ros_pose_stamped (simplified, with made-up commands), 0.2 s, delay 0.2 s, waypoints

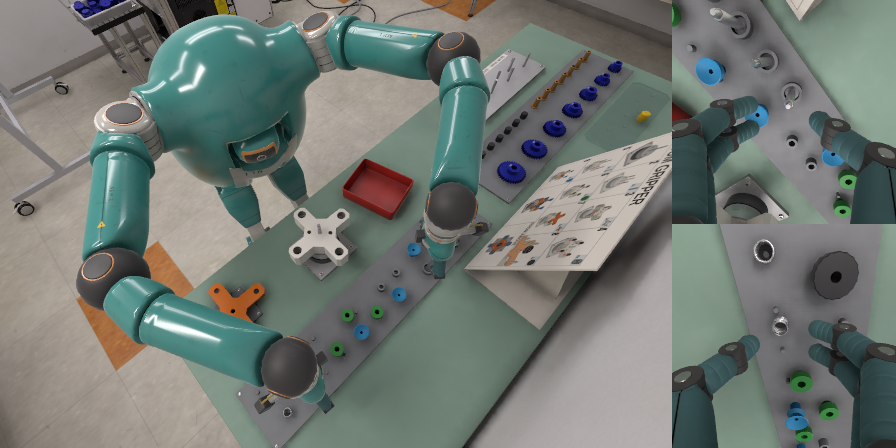R 647 -191 54, -1 1 -100, -100 -6 1, 42, tips 0 -30 146, 12 29 147, -12 29 147. L 595 152 94, -5 14 -99, 84 -53 -12, 43, tips 0 30 145, 12 -30 147, -12 -29 147. Base. Camera 745 -158 756, -43 25 -87, 57 82 -5
right_pose: {position: {x: 0.6470, y: -0.1909, z: 0.0537}, orientation: {x: -0.730, y: 0.684, z: 0.009, w: 0.001}}
right_gripper: {position: 0.0418}
right_thumb: {thumb_x: 0.0000, thumb_y: -0.0299, thumb_z: 0.1456}
right_index: {index_x: 0.0115, index_y: 0.0287, index_z: 0.1466}
right_middle: {middle_x: -0.0115, middle_y: 0.0293, middle_z: 0.1469}
left_pose: {position: {x: 0.5949, y: 0.1518, z: 0.0936}, orientation: {x: -0.876, y: -0.477, z: -0.013, w: 0.075}}
left_gripper: {position: 0.0430}
left_thumb: {thumb_x: 0.0000, thumb_y: 0.0305, thumb_z: 0.1454}
left_index: {index_x: 0.0115, index_y: -0.0299, index_z: 0.1467}
left_middle: {middle_x: -0.0115, middle_y: -0.0293, middle_z: 0.1466}
base: {forward: 0.0000, left: 0.0000, turn_left: 0.000}

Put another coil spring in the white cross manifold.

right_pose: {position: {x: 0.6524, y: -0.1949, z: 0.0475}, orientation: {x: -0.730, y: 0.684, z: 0.006, w: 0.002}}
right_gripper: {position: 0.0420}
right_thumb: {thumb_x: 0.0000, thumb_y: -0.0300, thumb_z: 0.1456}
right_index: {index_x: 0.0115, index_y: 0.0294, index_z: 0.1465}
right_middle: {middle_x: -0.0115, middle_y: 0.0295, middle_z: 0.1468}
left_pose: {position: {x: 0.5954, y: 0.1519, z: 0.0935}, orientation: {x: -0.876, y: -0.477, z: -0.012, w: 0.075}}
left_gripper: {position: 0.0433}
left_thumb: {thumb_x: 0.0000, thumb_y: 0.0308, thumb_z: 0.1455}
left_index: {index_x: 0.0115, index_y: -0.0296, index_z: 0.1468}
left_middle: {middle_x: -0.0115, middle_y: -0.0297, middle_z: 0.1467}
base: {forward: 0.0005, left: 0.0001, turn_left: 0.000}
